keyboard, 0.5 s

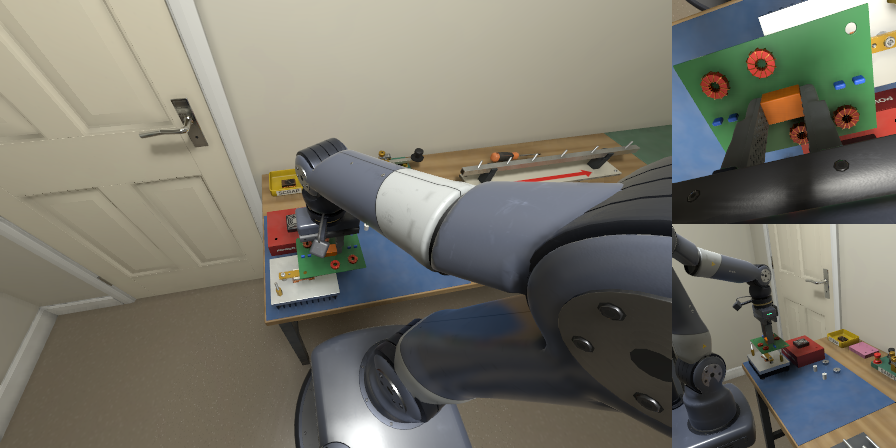R -14 475 295, 1 100 1, -98 1 -18, 29. Base. Camera 624, 0 80 60, 100 0 0

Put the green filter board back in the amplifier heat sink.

> a59 f23 s7 x8
